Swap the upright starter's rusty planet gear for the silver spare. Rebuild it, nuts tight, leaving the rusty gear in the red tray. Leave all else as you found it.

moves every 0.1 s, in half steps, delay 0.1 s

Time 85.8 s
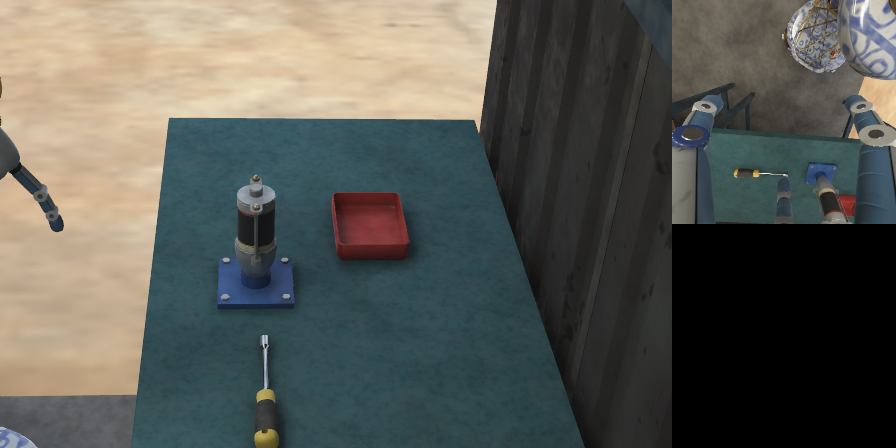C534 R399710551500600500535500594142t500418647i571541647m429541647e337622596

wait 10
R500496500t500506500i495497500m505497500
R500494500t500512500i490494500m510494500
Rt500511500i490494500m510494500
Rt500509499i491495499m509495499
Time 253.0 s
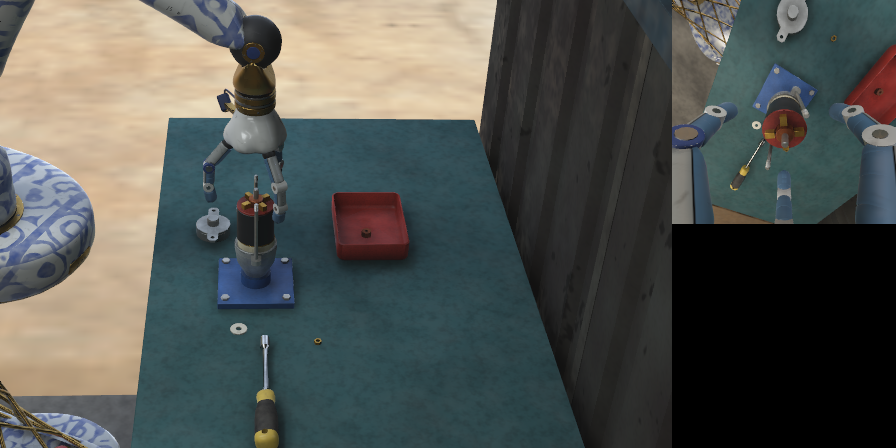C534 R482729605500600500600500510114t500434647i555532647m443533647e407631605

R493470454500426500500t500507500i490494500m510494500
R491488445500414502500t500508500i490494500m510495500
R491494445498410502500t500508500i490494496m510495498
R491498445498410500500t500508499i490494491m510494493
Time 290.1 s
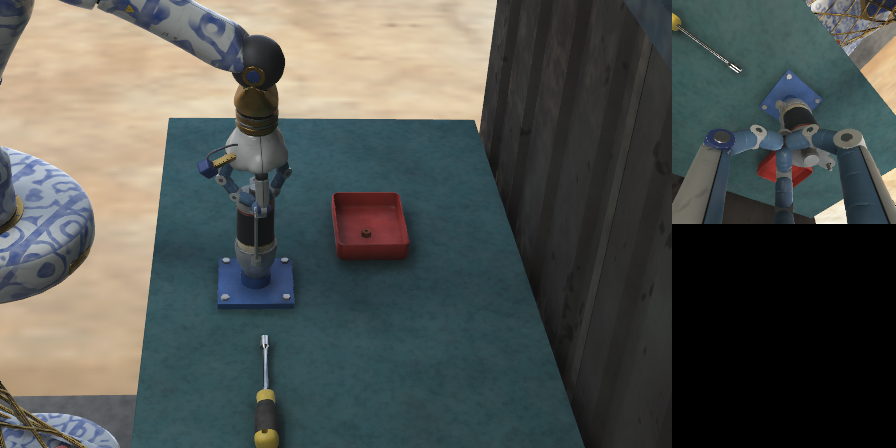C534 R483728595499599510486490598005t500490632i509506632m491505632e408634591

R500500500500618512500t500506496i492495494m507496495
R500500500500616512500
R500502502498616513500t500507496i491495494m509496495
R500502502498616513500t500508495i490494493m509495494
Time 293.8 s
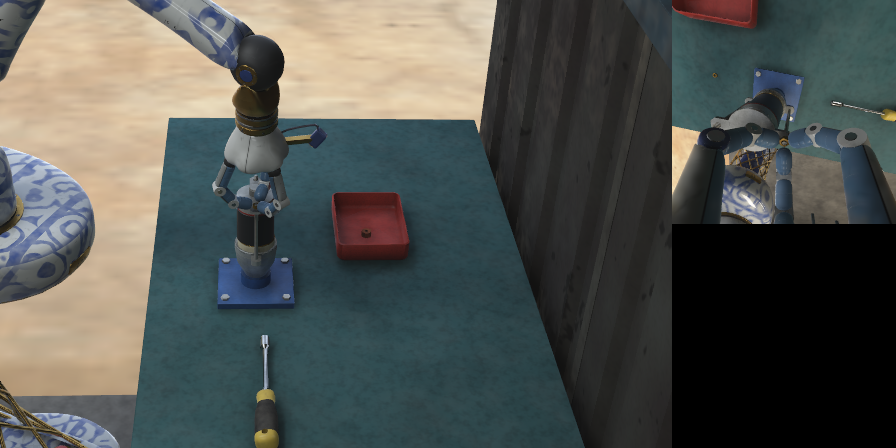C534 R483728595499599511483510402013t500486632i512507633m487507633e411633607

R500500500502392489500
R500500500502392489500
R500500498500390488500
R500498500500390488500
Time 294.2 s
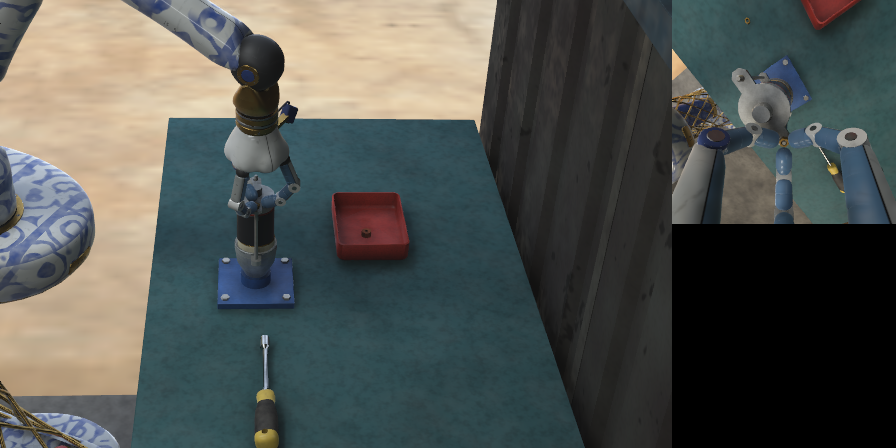C534 R483728595499599511562509422013t500485632i512507633m487507633e410633604

R500498500500390490500
R500500500500392490500
R500500500502392487500
R500500500502390487500
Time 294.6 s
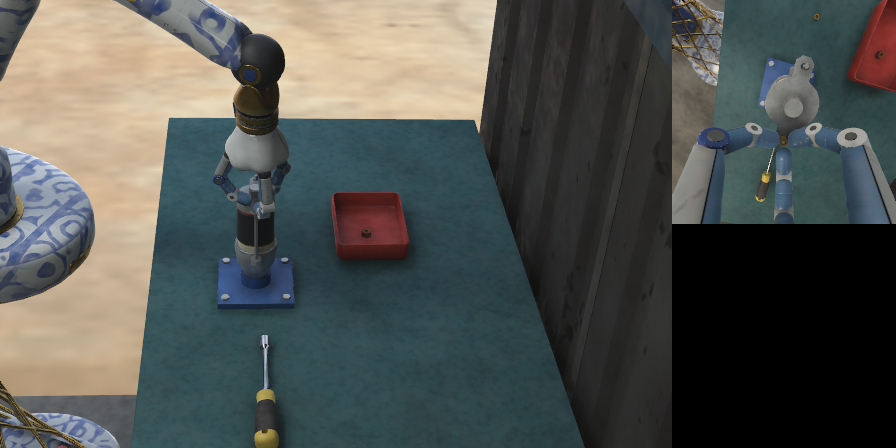C534 R483728595499599510600502493013t500485632i512507633m487507633e410633600

R500500500500390490500
R500500500500390490500
R500500500500390488500
R500500498500390488500
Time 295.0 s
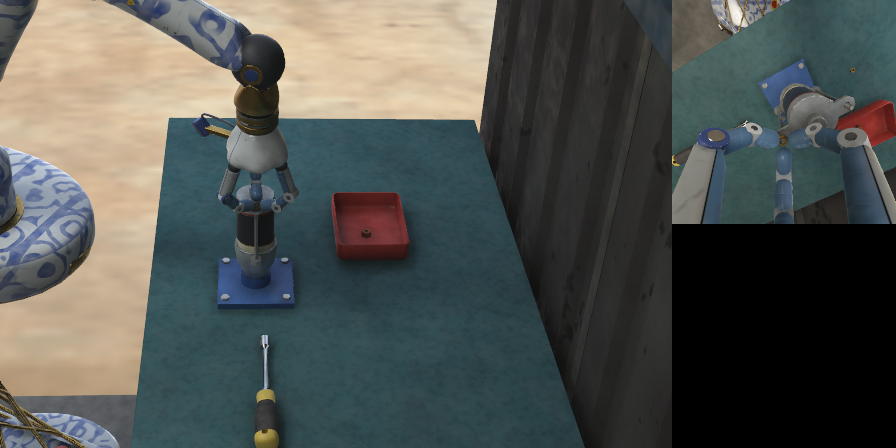C534 R483728595499599510573494568013t500485632i512507633m487507633e409633597

R500502500502390489500
R500504500502392489500
R500502500500392488500
R498500500500398488500
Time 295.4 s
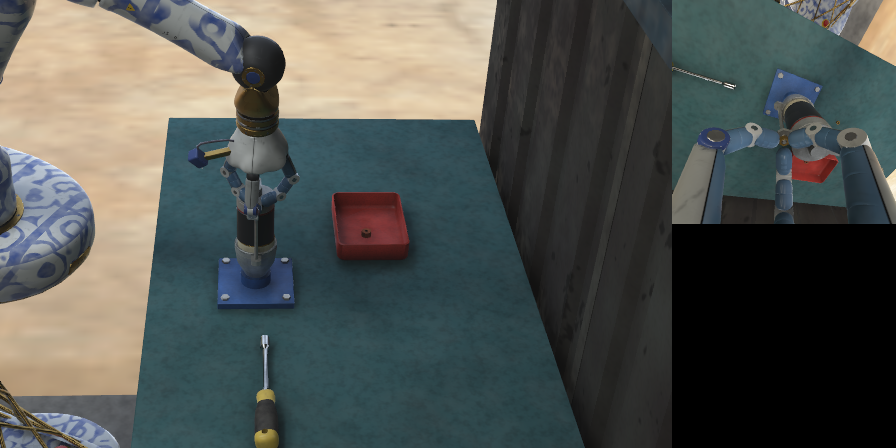C534 R483728595499599511498489599013t500485632i512507633m487507633e409634592

R498500500501436494500
R500500500500478498500
hold
R500500500500500500500
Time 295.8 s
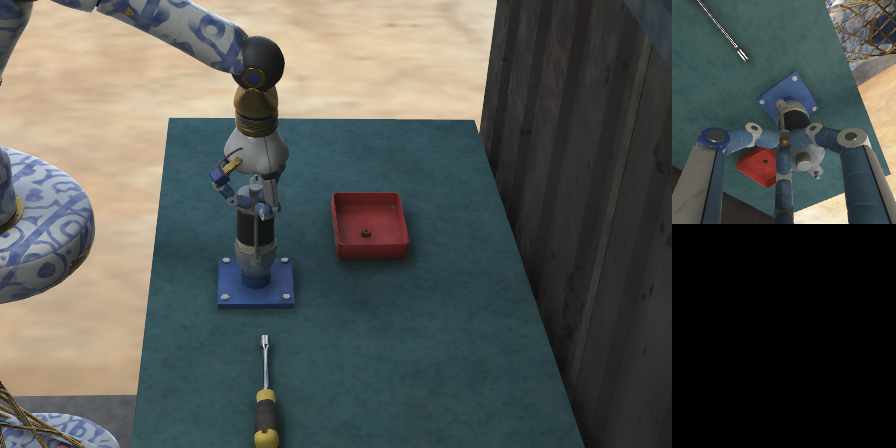C534 R483728595499599510451490587013t500485632i512507633m487507633e408635590

hold
hold
R500498500500502500500t500503500i498498500m502499500
Rt500505500i496497500m504498500
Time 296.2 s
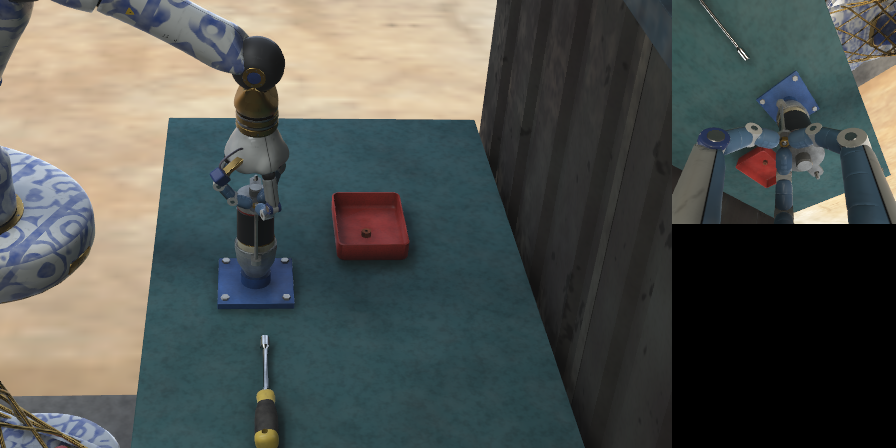C534 R483728595499599510451490587013t500485632i512507633m487507633e408635590

R498500500500502500500i496497500m504498500
R498500500t500504500i498499500m504497500
R500500500500502500500t500499500i500500499m502499500
R500500500500510502500t500503498i495498497m504498497
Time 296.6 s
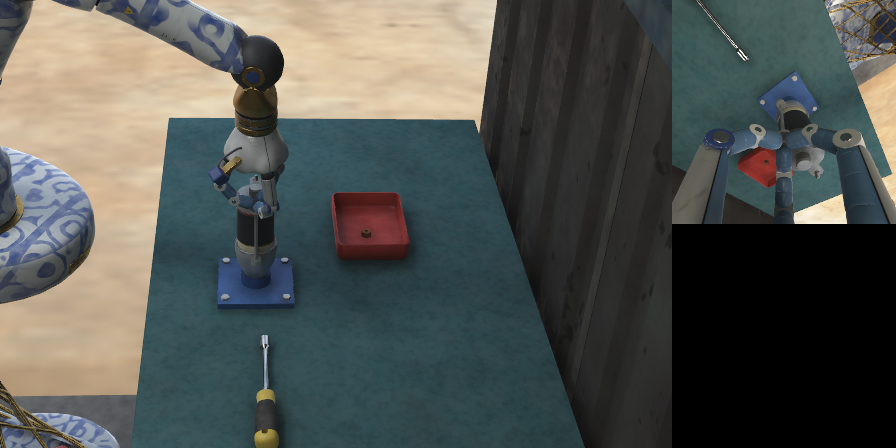C534 R483728595499599510452490587006t500489633i510505633m490505633e408634590

R500502500501544506500t500503497i494497496m505497496
R500502500500582508500i495497497
R500502500498604511500t500503498m504497497
R500502500498610513500
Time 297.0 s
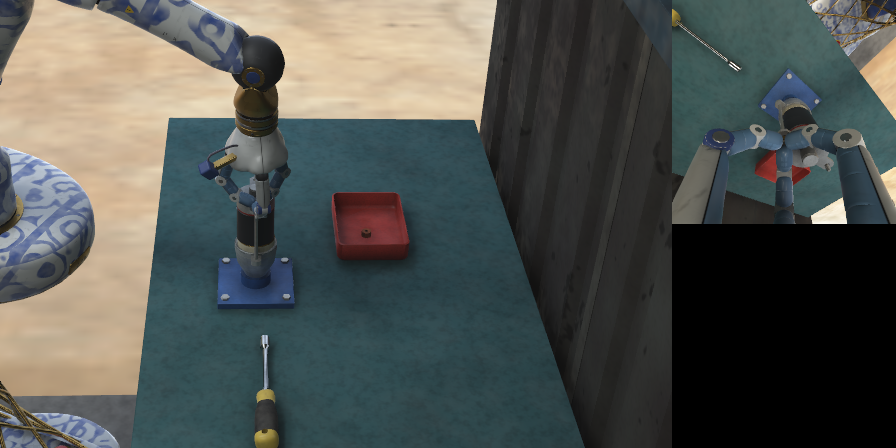C534 R483728595499599511473489596005t500489632i509505632m491505632e408634592

R500500500500610512500
R500500500500610512500t500504498
R500502500500610512500i494497497
R500502500500610512500t500505497i494496496m505496496
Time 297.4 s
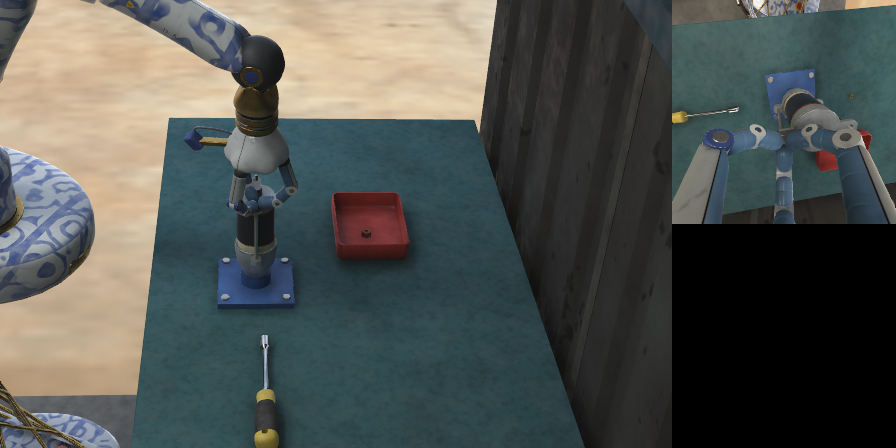C534 R483728595499599511561492579005t500489632i509505633m491505632e409633596

R500502500498610513500i493496495m506496496
R500502502498610513500t500506496i492496494m507495495
R498502502500610510500
R498502502500610510500t500507495i491495493m508495494
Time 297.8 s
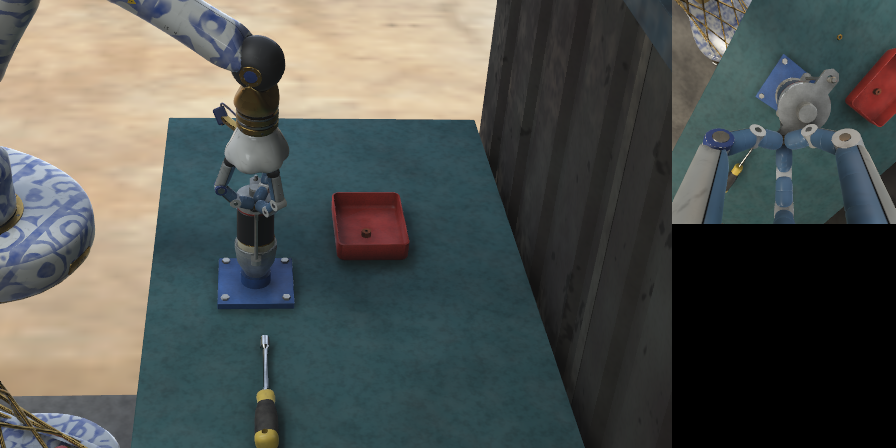C534 R483728595499599511598499519005t500489632i509505633m491505632e410633600

R500502502500608512500m509494493
R500502502500608512500t500508494i490494492
R500502502500610512500
R500502502500610512500
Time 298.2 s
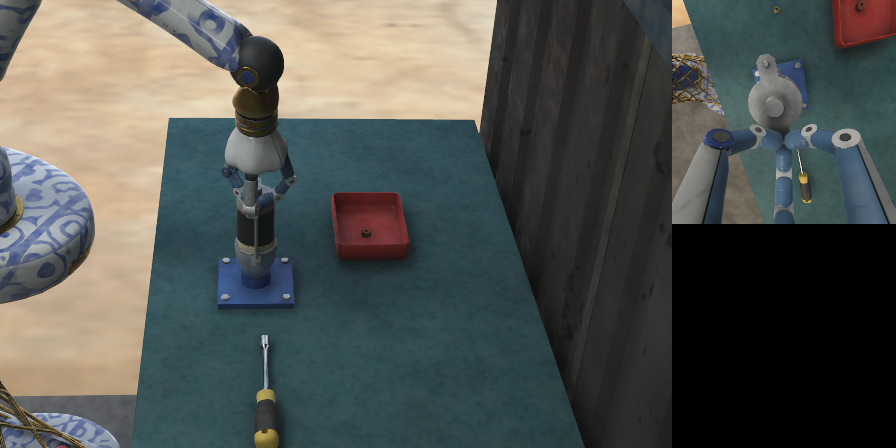C534 R483728595499599511580507441005t500489632i509505632m491505632e410633603

R500502502498610513500
R500502502498610513500
R500502502500610512500
R500502502500610512500
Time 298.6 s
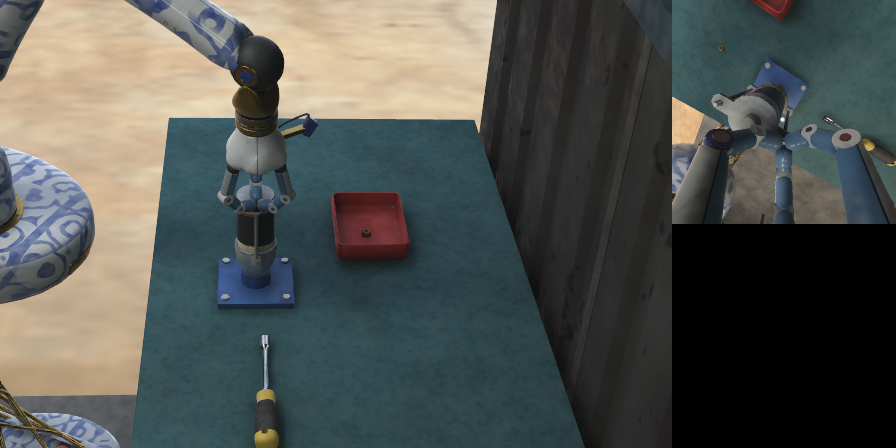C534 R483728595499599510499510401005t500490632i509505632m491505632e411633607

R500502502500610512500i490494493m510493492
R501502504500610512500
R501502504500608512500
R501502504498608513500
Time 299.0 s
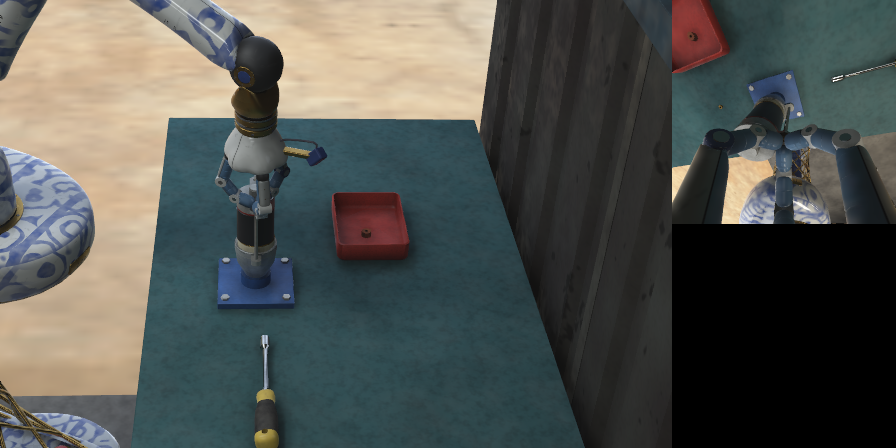C534 R483728595499599511425507434005t500490632i509505632m491505633e412633610

R500502502499608515500
R500502502500602512500
R501502504499564506500
R501502504500522502500
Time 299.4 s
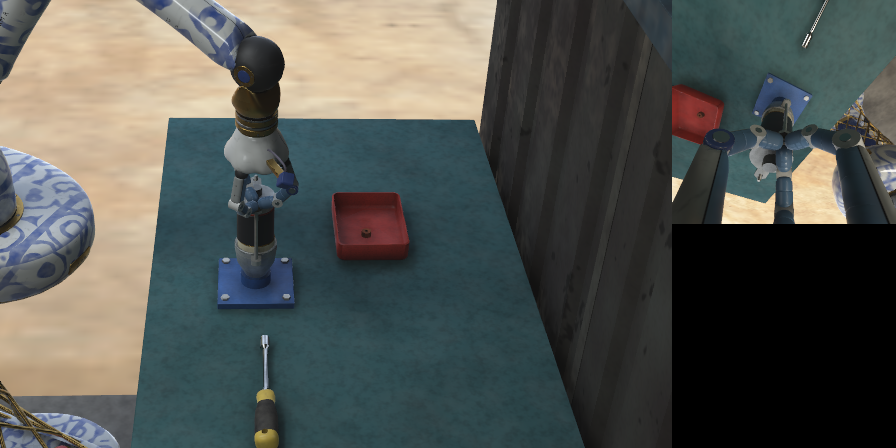C534 R483728595499599511400499499004t500490632i509505632m491505633e413634614

hold
hold
Rt500506496i493495495m508494494
R500502502500490500500t500502499i497498499m503498498
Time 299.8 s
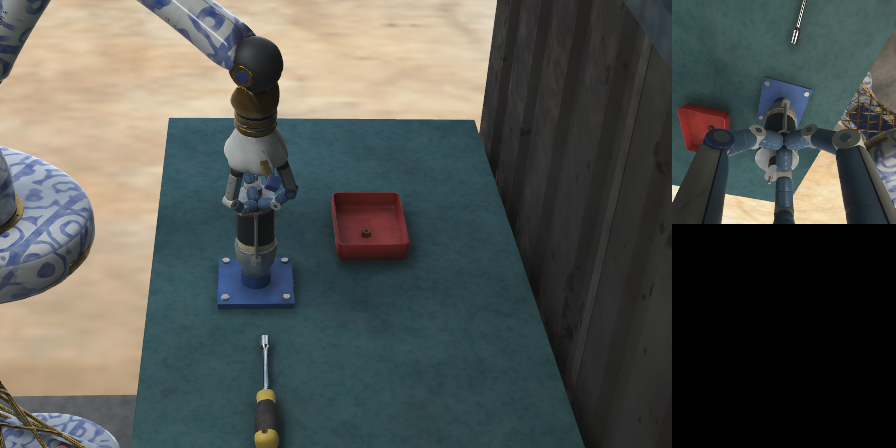C534 R483728595499599511402497518004t500490632i509505632m491505633e413634615

R500500502499450496500t500499500i501500500m499500500
R500498502500408490500t500498500i501501500m499501500
R500498502502386487500t500497500i502501500m498502500
R500498502502384487500t500497500i502501500m497502500
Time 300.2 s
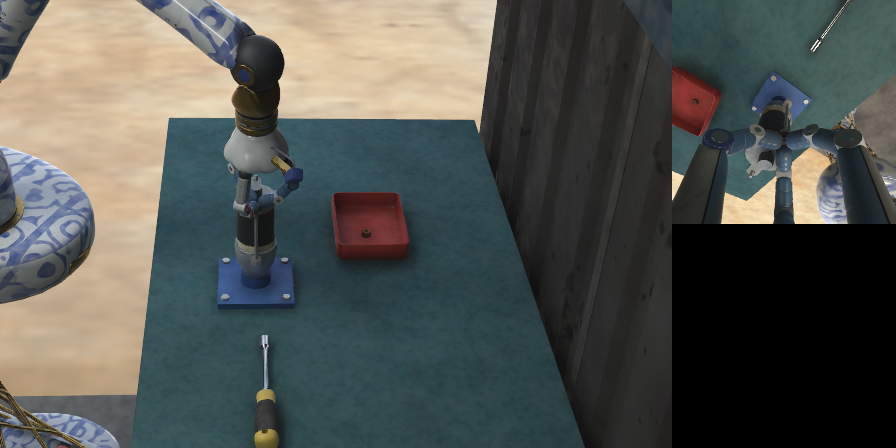C534 R483728595499599511404502473007t500488632i510506633m490506633e413634613

R500500500501384485500i502501499
R500500500501384485500m498501500
R500500500500384488500
R500500498500384488500i501500500
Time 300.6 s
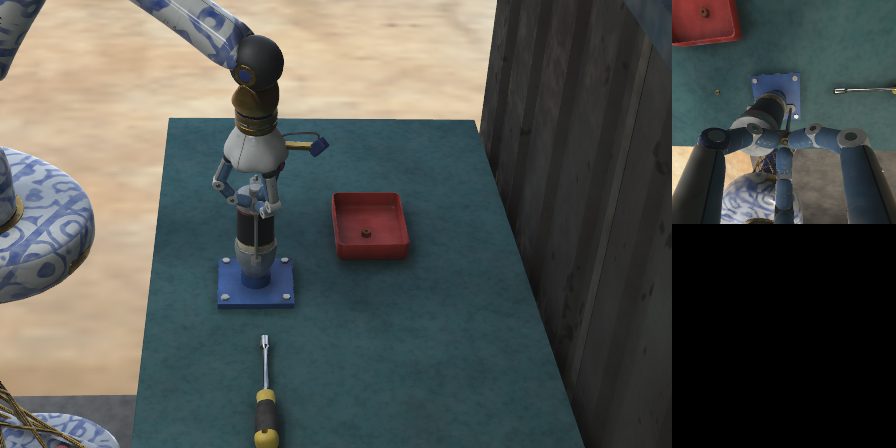C534 R483728595499599511461510409012t500486632i512507632m488507633e412633609

R500498498502384487500
R500498500502386487500
R500500500502384487500
R500500500502384487500
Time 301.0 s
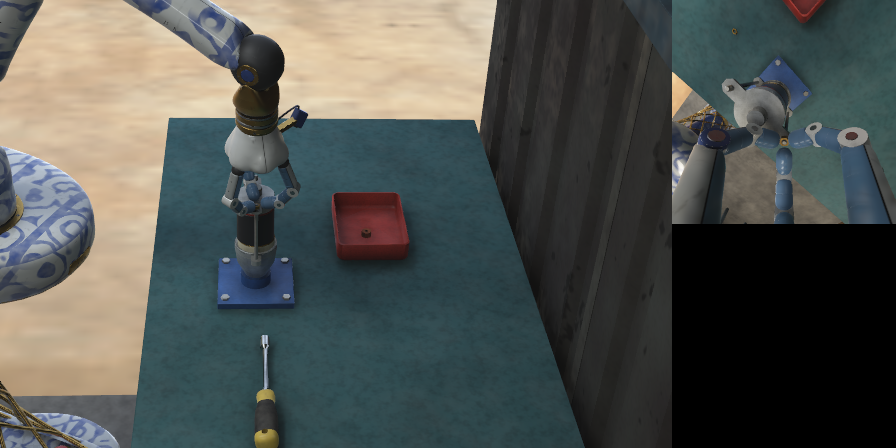C534 R483728595499599511545510411013t500486632i513507632m487508633e411633605

R500500498502384487500
R500500500502386487500
R500500500499386486500
R500500500499384486500
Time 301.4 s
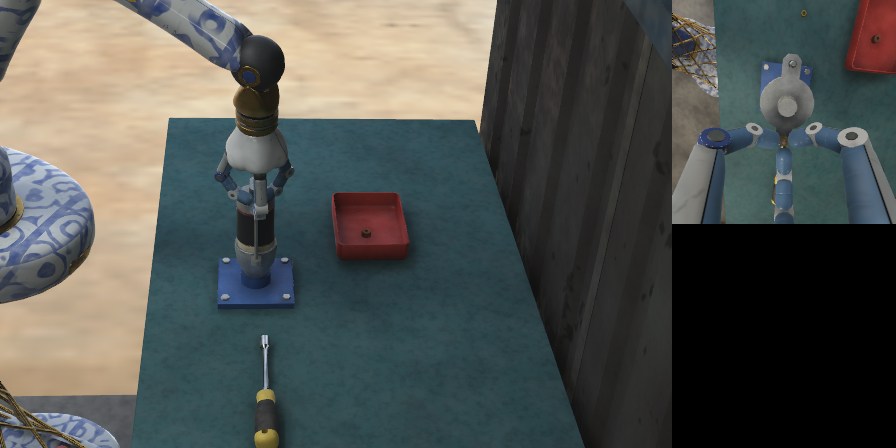C534 R483728595499599511594505468013t500486632i513507632m487508633e410633601

R500498500502384487500
R500498500502384487500
R500500500500384488500
R500500500500384488500
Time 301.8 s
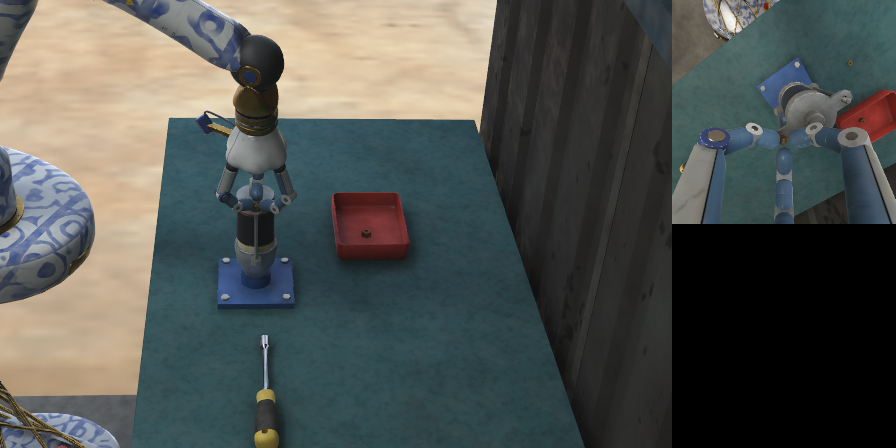C534 R483728595499599511579494561013t500486632i513507632m487508633e409633598

R500500500500384488500
R500500500502384487500
R500500500502386487500
R500500500500384488500
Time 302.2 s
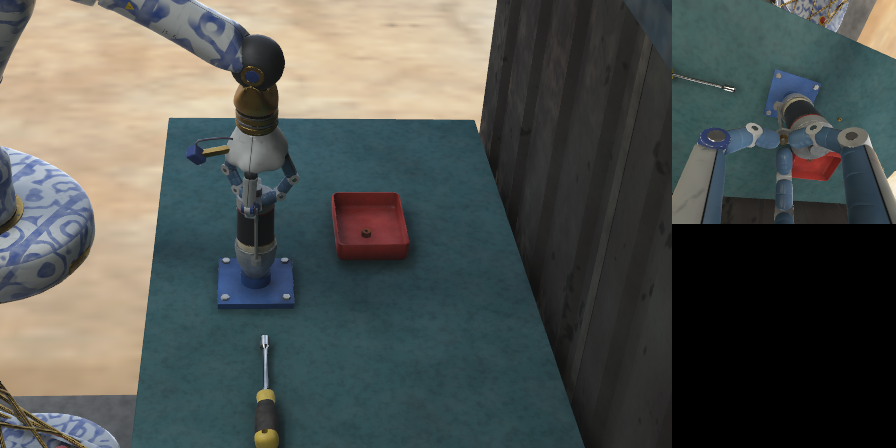C534 R483728595499599511514489598013t500486632i513507632m487508633e408634593

R498502500500384488500
R498504500502386487500
R500504500502386487500
R500500500500392488500
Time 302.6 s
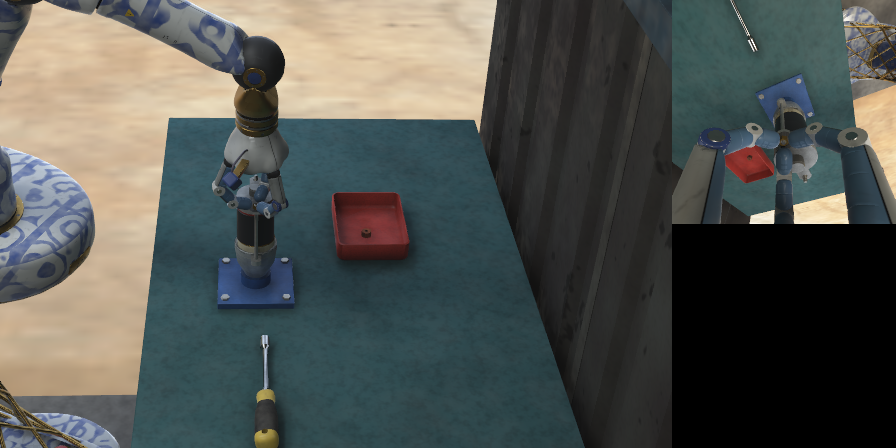C534 R483728595499599511425492566013t500486632i513507632m487508633e408635588

R500500500500432492500
hold
hold
hold
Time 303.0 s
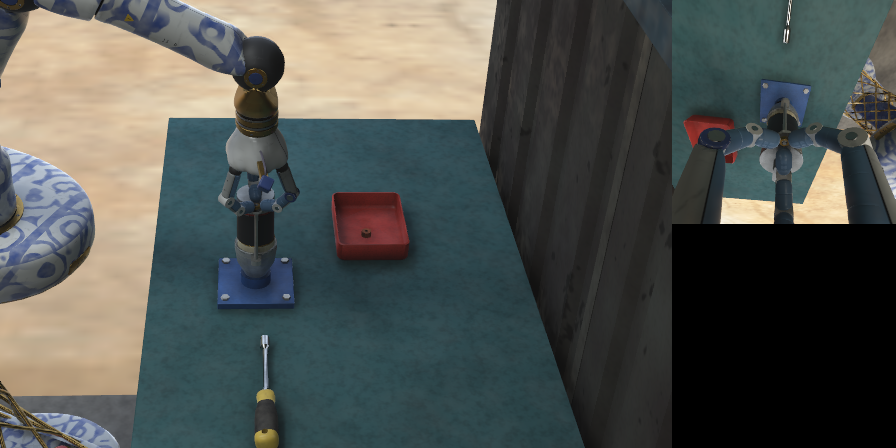C534 R483728595499599511405496531012t500486632i513507632m488507632e408636585

Rt500505500i496498500m504498500
R498500500
R498500500500502500500i496498500m504498500
Rt500499500i500501500m504498500
R500502500500502500500m504498500
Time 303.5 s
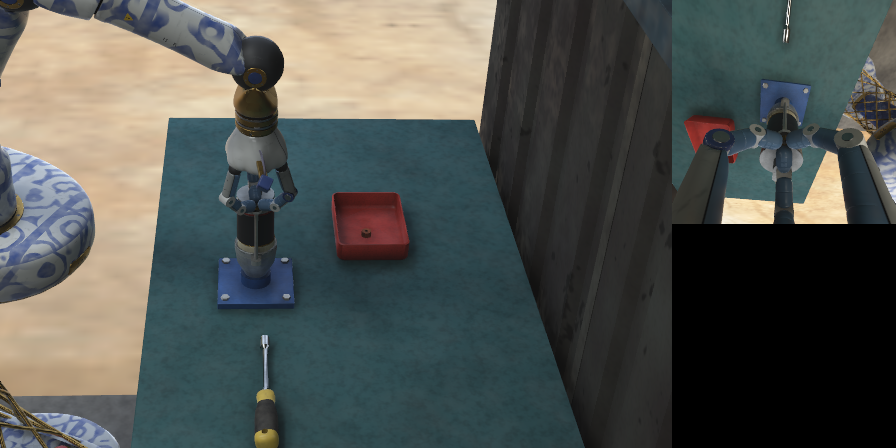C534 R483728595499599511405496532006t500489633i510506633m491505632e407636585

R500502500498510502500t500503498i496498497m503498497
R500502498499548506500t500504498i495497497m504498497
R500502498500588510500m504498496
R500502498500610512500t500505498i494496497m505497496
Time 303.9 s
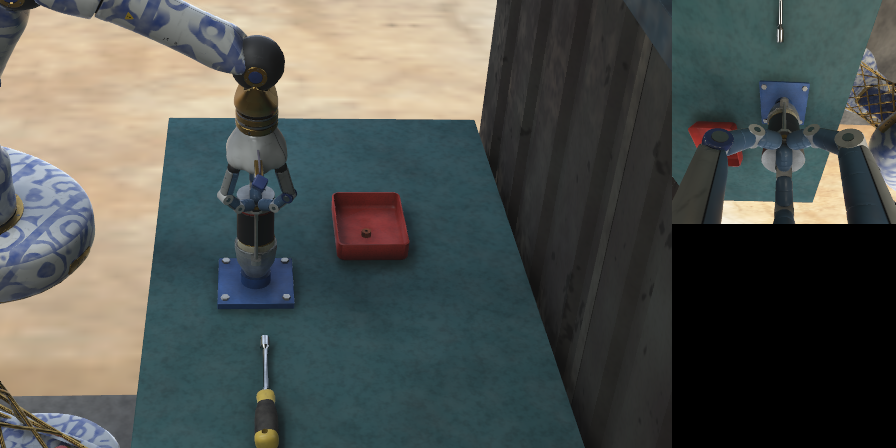C534 R483728596499599511411494546006t500489632i510507632m492505633e408636586

R500502500498616513500t500505497i494495496m506497495
R498502500498618513500t500505497m507497495
R498502500500618512500t500506496i494494494m508496494
R500502500501618514500
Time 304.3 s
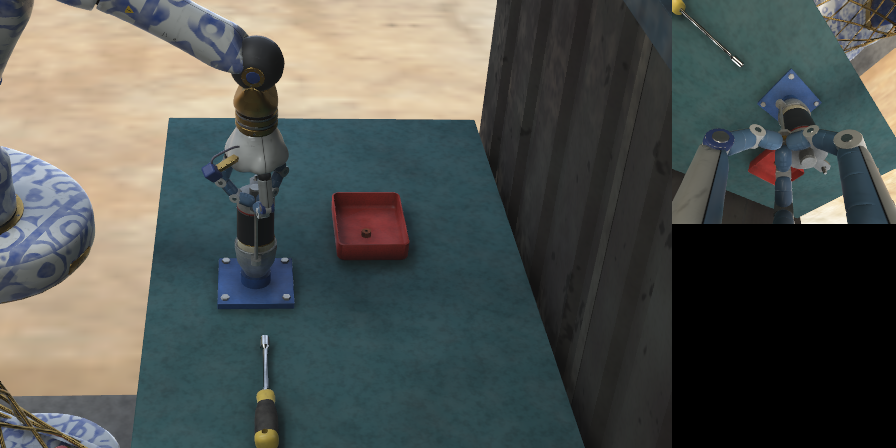C534 R483728595499599511476489596005t500489632i509507632m491504632e408634591

R500502500501616514500t500507496i493494494m510497493
R498502500499616515500
R498502500498616513500t500508495i491493492m511496492
R498502502500618512500
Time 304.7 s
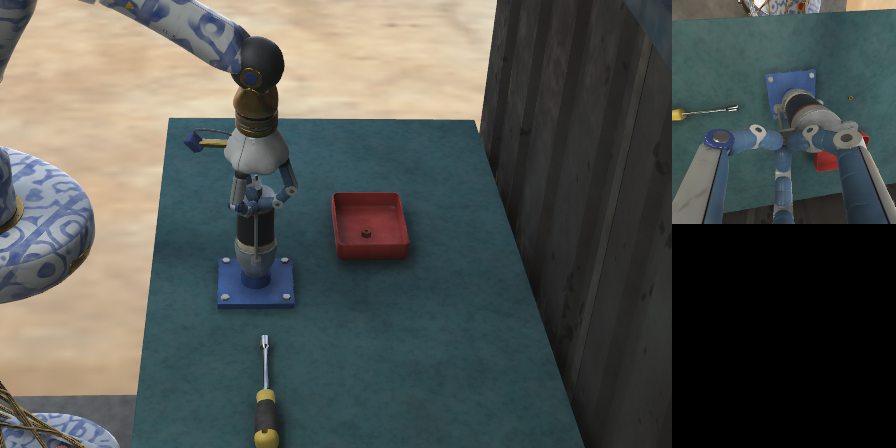C534 R483728595499599511559492580005t500490632i509506632m491504632e409633596

R498502502501618514500
R500502502501616514500
R500502502498616513500
R500502502498616513500
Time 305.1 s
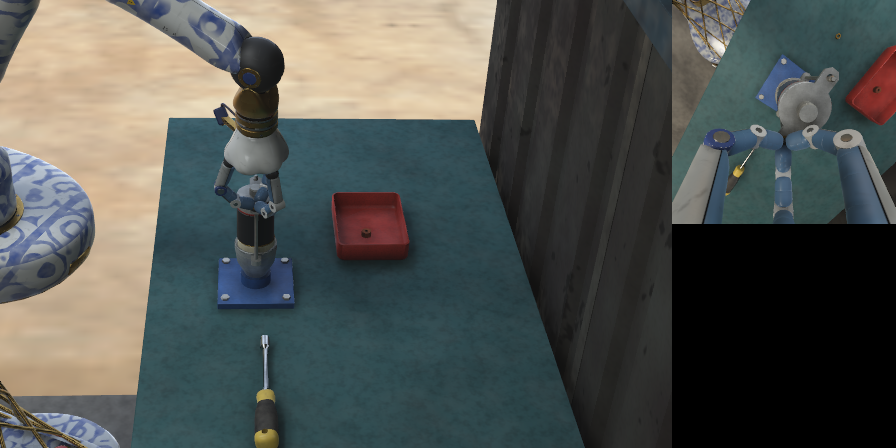C534 R483728595499599511600501506005t500490632i509506632m491504632e410633600

R500502502501618514500
R500502502501618514500
R500502502500616512500
R500502502498616513500m512496493
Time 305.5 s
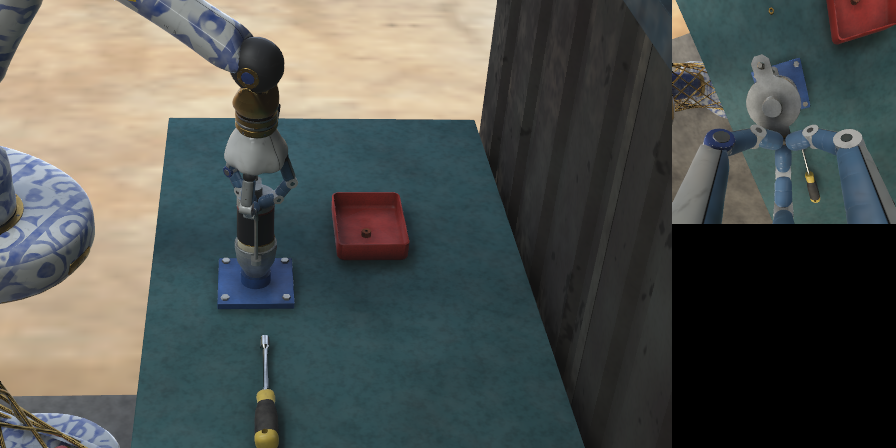C534 R483728595499599511568509427005t500490633i509506632m491504632e411633603

R500502502499616515500
R500502502501616514500
R500502502500618512500
R500502502498616513500
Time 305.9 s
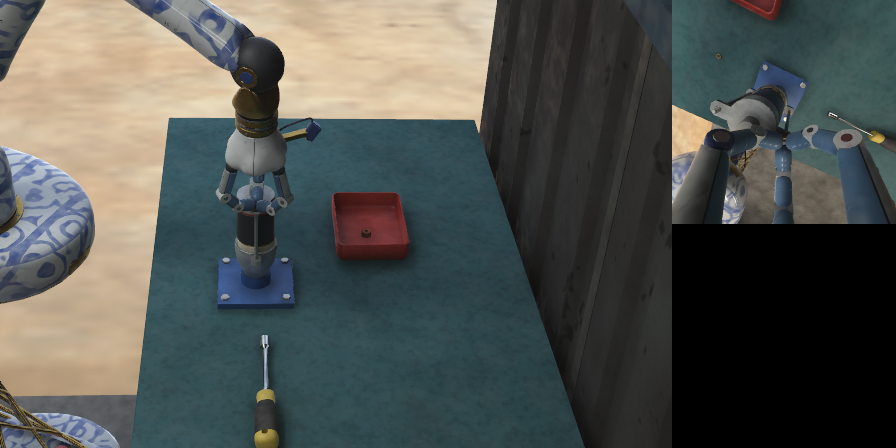C534 R483728595499599512487511401005t500490633i509506632m491504632e412633607

R500502502499616515500
R500502502501616514500
R500502502501618514500
R500502502499616515500
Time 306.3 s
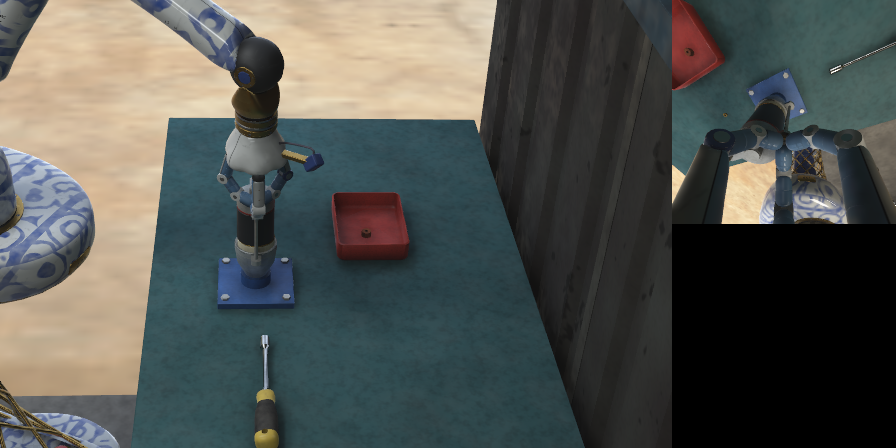C534 R483728595499599512415505447004t500490633i509506632m491505633e412634611

R500502502499608515500
R500502502500568508500
R500502502498524502500
hold
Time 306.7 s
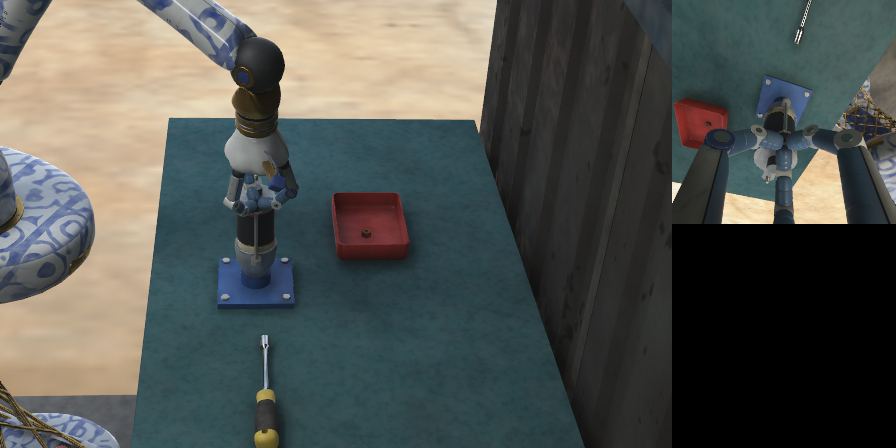C534 R483728595499599512401497516004t500490632i509506632m492505633e414634615

R500502502500500500500i490493492m512497491
Rt500506496i492495495m509497494
Rt500502499i497498498m503499498
R500502502500490500500t500499500i501500500m499500500
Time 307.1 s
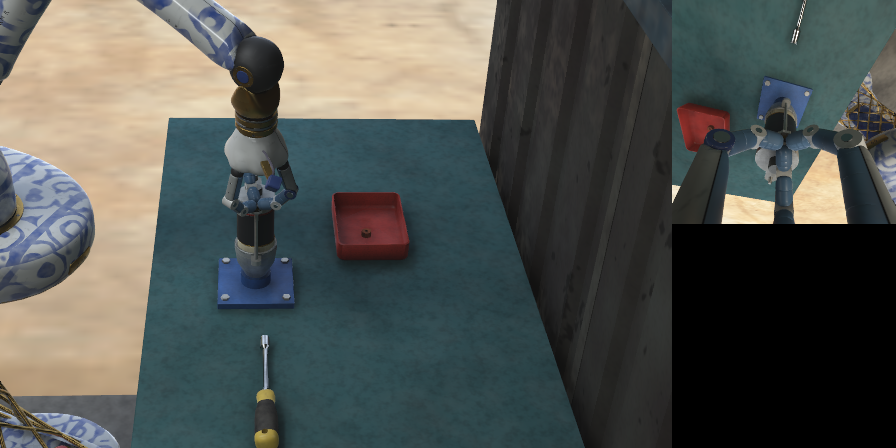C534 R483728595499599511402497518004t500490632i509506632m492505633e413634615

R500500502501450496500t500498500i501501500m499501500
R500498500502408489500t500497500i502501500m498501500
R500498500501386485500t500497500i502501500m497502500
R498498500501382485500m497502500
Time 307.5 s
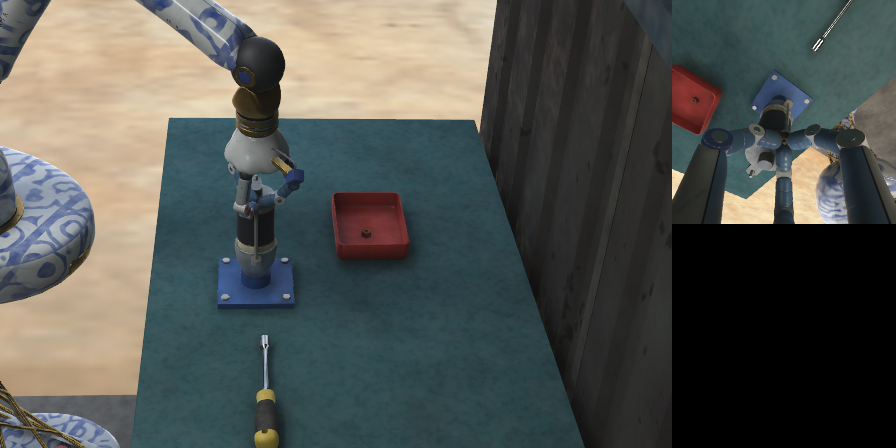C534 R483728595499599512402501482008t500488632i510507632m491505633e413634613

R500498500499382486500i501500500
R500500498501382485500t500499500
R500500500501382485500
R500500500501382485500
